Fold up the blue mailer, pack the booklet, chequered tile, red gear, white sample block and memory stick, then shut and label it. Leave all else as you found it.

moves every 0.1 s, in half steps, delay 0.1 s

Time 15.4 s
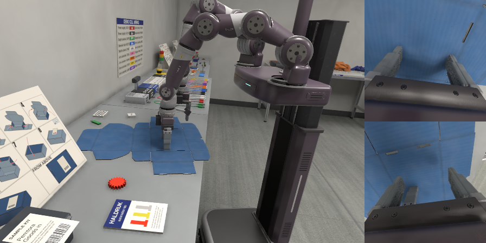C521 R498600519497600500599503512090e520476529 L490617488500600500513500401090e521498482

R454528504
R462530500
R478522500
R516490512500508500500
R554458526499516497500
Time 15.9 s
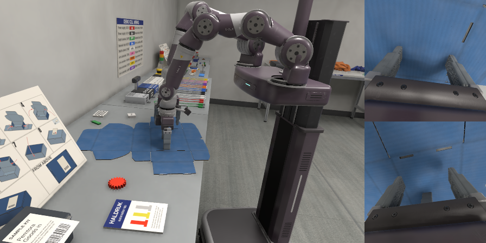C521 R490606520497600500599503512090e515485531 L490617488500600500513500401090e522498482

R569442531500518496500
R567444531501516494500
R541466520500510496500
R513488506501504498500
hold
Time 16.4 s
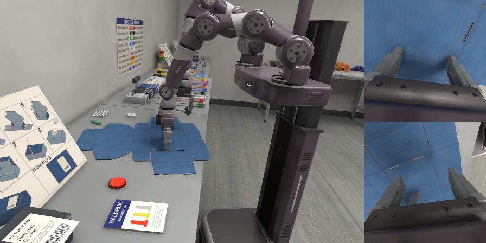C521 R504594527499600500600501499090e522470535 L490617488500600500513500401090e521498482

R498500499
R504504497
R523516485499494502500 L504522500
R542530474500490504500 L504520500500500500500
R545530471500488504500 L503518499
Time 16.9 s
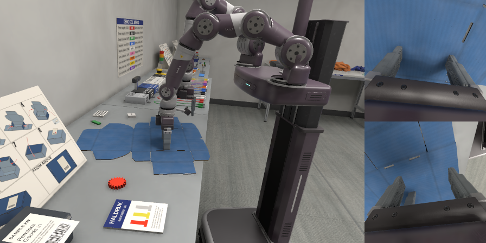C521 R506595526499600500600501500090e522471533 L490617488500600500513500401090e521498482

R545528471500490504500 L503516499
R546530474500490504500 L503512499
R555534473500488504500 L502510501
R552530476501490503500 L502508501500498500500
R530516488499494502500
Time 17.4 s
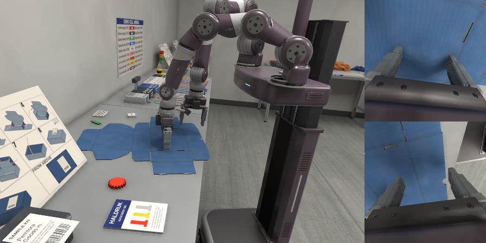C521 R520605517494600500599506512090e535479527 L490617488500600500513500401090e522498482

hold
hold
R504502502
hold
hold
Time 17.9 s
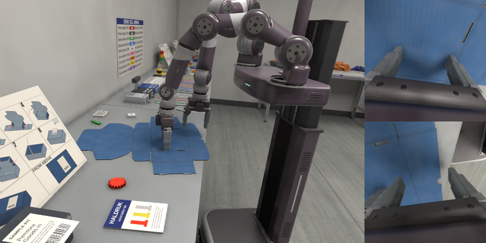C521 R522606516493600499599507514090e539481526 L490617488500600500513500401090e522497482

hold
hold
R504500502
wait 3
R496532500
R489560499
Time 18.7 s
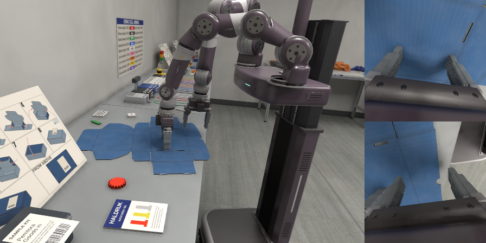C521 R523606516493600499599507514090e539482526 L490617488500600500513500401090e522497482

R491550500
R497526501
R500510500
R500504500
hold
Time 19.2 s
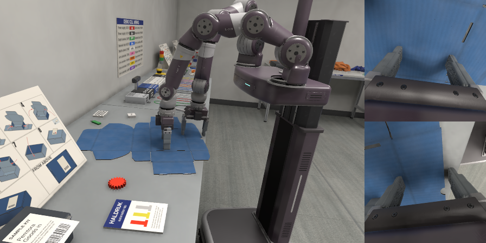C521 R521616516494600499599506514090e537491526 L490617488500600500513500401090e522497482

hold
R498500499 L502516501
R496498498 L502522501
R492498498 L502524501
R485498499
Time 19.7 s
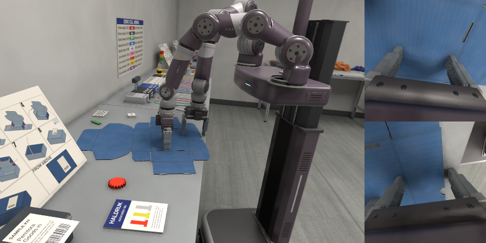C521 R521616515494600499599506514090e536491525 L490617488500600500513500401090e521498482

R483500498
R486500497
R487498498
R487498498
R488496497
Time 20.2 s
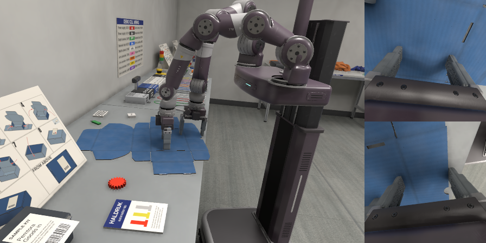C521 R519616516494600500599506514091e534491525 L490617488500600500514500401090e521498482

R488492497
R489488495
R489486495
R489484495
R487484494
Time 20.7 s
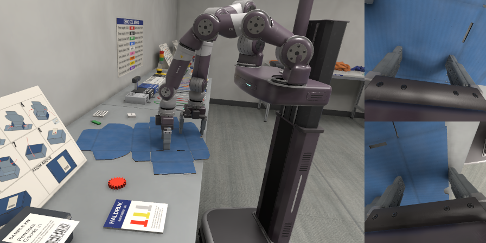C521 R518614516494600500599506514091e533490525 L490617488500600500514500401090e521498482

R487484496
hold
R494502495
R500514496
R510518503
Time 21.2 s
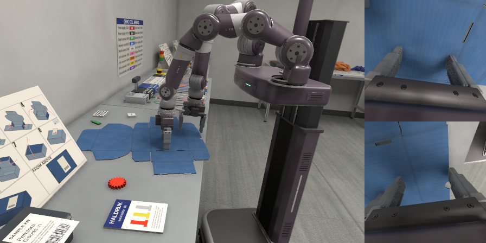C521 R517612515494600499599506514090e533487525 L490617488500600500514500401090e521498482

R510512503
R506508501
R503508499
hold
hold
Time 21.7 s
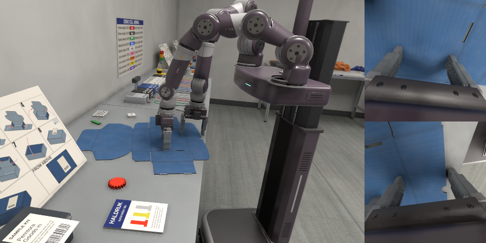C521 R520616515493600499599507514090e536491525 L490617488500600500514500401090e521498482

hold
hold
hold
R496500500
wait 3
R492500498
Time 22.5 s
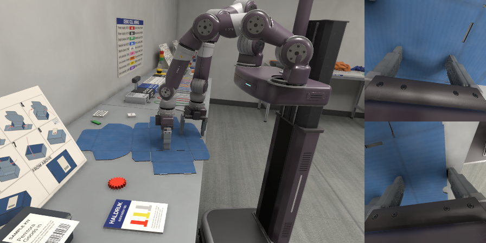C521 R519616515493600499599507514090e535491525 L490617488500600500514500401090e521498482

R487500498
R487494498
R487486498
R486478497
R489474499
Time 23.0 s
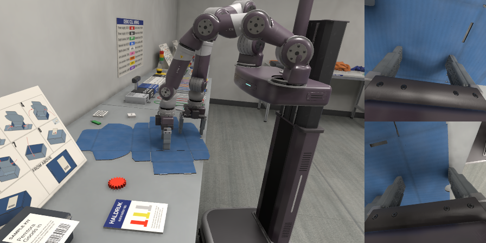C521 R518614515494600499599506514090e533490525 L490617488500600500514500401090e521498482

R490472497
R486470497
R479466501501500498500
R471464504
R463466507501500498500
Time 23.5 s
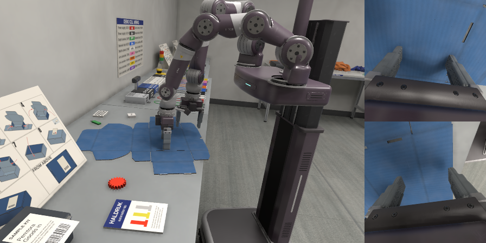C521 R514606515494600499599506514090e531481525 L490617488500600500514500401090e521498482

R456470512501500498500
R451480514500500496500
R447490517
R443500517
R442510514
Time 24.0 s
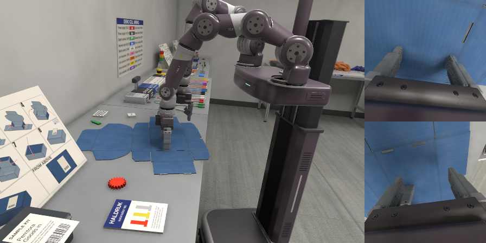C521 R501599518496600499599504514090e523476528 L490617488500600500514500401090e521498482

R447520508
R453528501
R462530500
R478522500500502500500
R516490512501508498500
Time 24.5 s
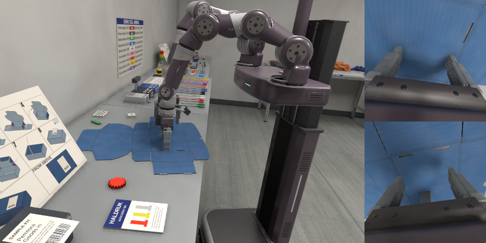C521 R488605520497600500599503514090e516484532 L490617488500600500514500401090e521498482

R554456526501514498500
R570442534499518497500
R568444533500518496500
R541466520
R514490507502502496500
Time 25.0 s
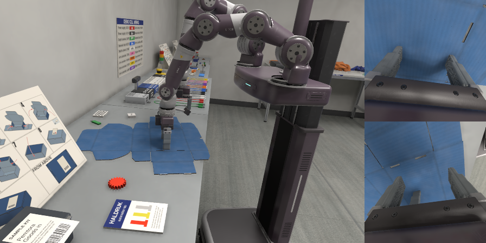C521 R502594527498600500600502500090e522472535 L490617488500600500514500401090e521498482

hold
R498500499
R502502496
R523516485499496502500 L504522500
R544530473500490504500 L503518499
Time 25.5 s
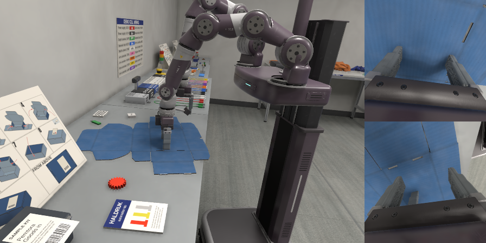C521 R503594527500600500600500500090e523471535 L490617488500600500514500401090e521498482

R554536466500486504500 L503516499
R557534465500486504500 L503512499
R559536466499488506500 L503510499
R557534470497488505500 L502508501500498500500
R537520483499492502500 L502506501
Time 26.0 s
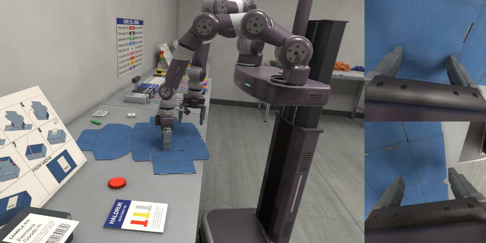C521 R519604517494600500599506512090e533478527 L490617488500600500514500401090e522498482

R513506495
hold
hold
R502500501
hold
R497518501
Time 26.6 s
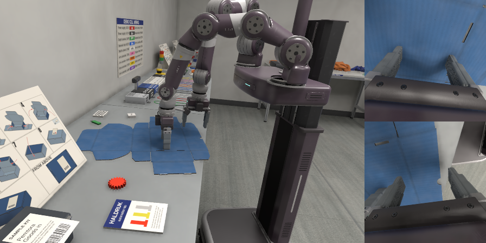C521 R522606516494600500599506515090e538481526 L490617488500600500515500401090e522498482

R491548500
R491556500
R496538500
R500518500
hold
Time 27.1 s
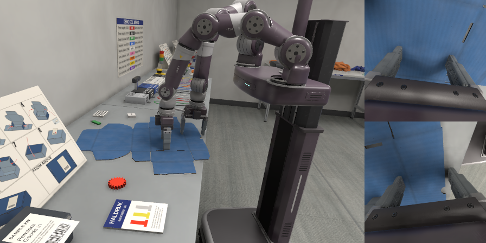C521 R520616516494600500599506515090e536491525 L490617488500600500515500401090e522497482

hold
R500500500 L503516499
R497500501 L503524499
R494500499 L503526499
R487500498
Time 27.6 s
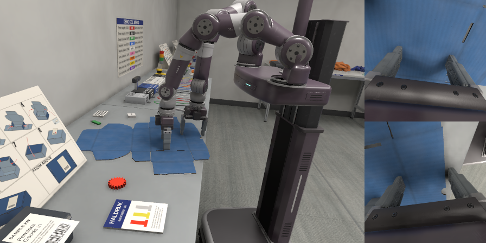C521 R520616516494600499599506515090e535491525 L490617488500600500515500401090e521498482

R481500498
R485500499
R486500497
R486500497 L503526499500500500500
R486496497
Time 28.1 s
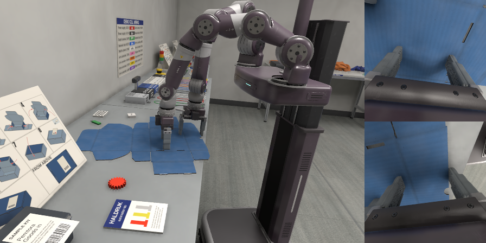C521 R518616516495600500599505515091e532491525 L490617488500600500515500401090e521498482

R487492496
R487488496
R487486496
R487484496
R487484496
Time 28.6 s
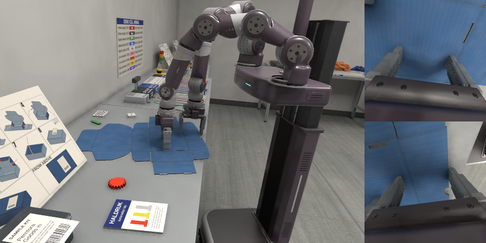C521 R518615516495600500599505515091e532490525 L490617488500600500515500401090e521498482

R485484495
R487488494
R492502494
R498514495
R502514496
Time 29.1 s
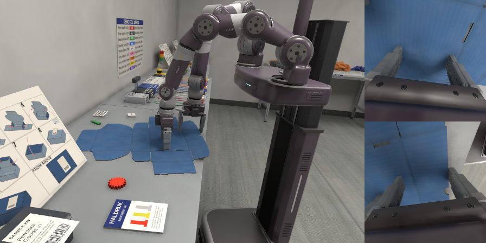C521 R517613516495600500599505515091e532488525 L490617488500600500515500401090e521498482

R505510498
R504508500
R502508501
R498506499
hold
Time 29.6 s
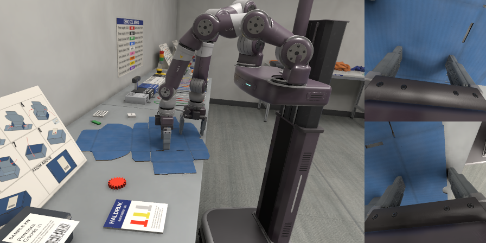C521 R519616516494600500599506515090e534491525 L490617488500600500515500401090e521498482

hold
R492500498
R486500497
R487494498
R487486498
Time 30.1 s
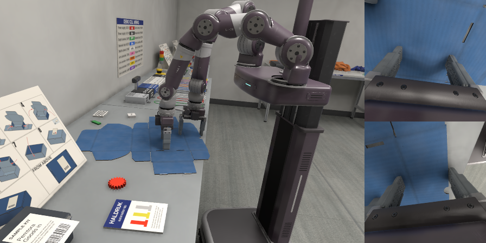C521 R518616516494600500599505515091e533491525 L490617488500600500515500401090e521498482

R487478498
R486472497
R482470496
R478466496
R469462496
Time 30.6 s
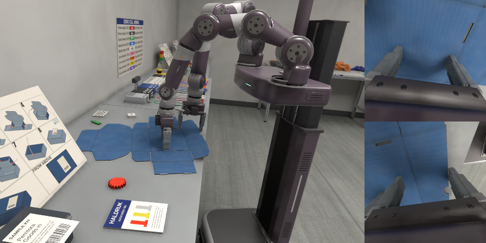C521 R517611516495600500599505515091e532486525 L490617488500600500516500401090e521498482

R462462500
R454464504
R446466510500500500500
R439476511499500497500
R436488513
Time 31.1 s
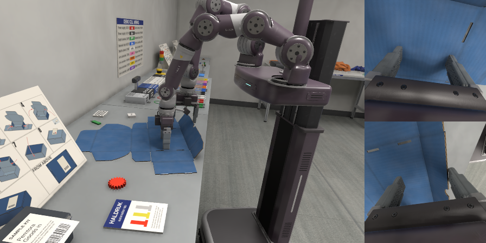C521 R507600517496600500599504515091e526477526 L490617488500600500516500401090e521498482

R433500514
R436510513
R442520510
R447528503501500503500
R458532500
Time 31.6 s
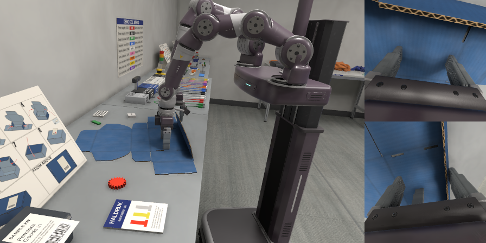C521 R492602520497600499599503515090e519480532 L490617488500600500516500401090e521498482

R476524499501502503500
R514492513502508501500
R550460526501514498500
R567442532499518497500
R567442532499518497500
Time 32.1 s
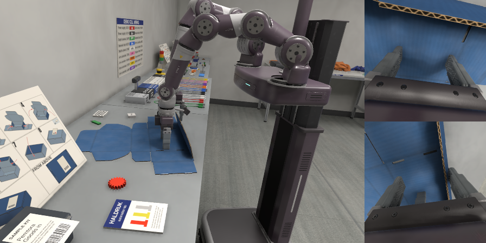C521 R495600524498600500600502507090e518480533 L490617488500600500516500401090e521498482

R541464520502510496500
R515490505502504496500
R503500499
R500500500
hold
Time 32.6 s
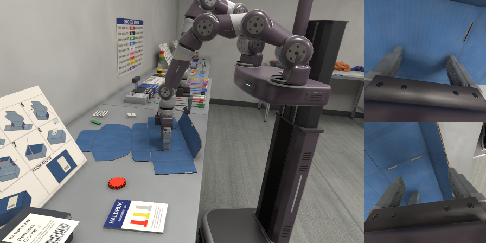C521 R502594527500600500600500501090e523471536 L490617488500600500516500401090e521498482

R502498510499502502500
R506496547498514508500 L507524499
R511496583498526513500 L507522499
R514494591496528513500 L507520499
R514496587496526513500 L507518499
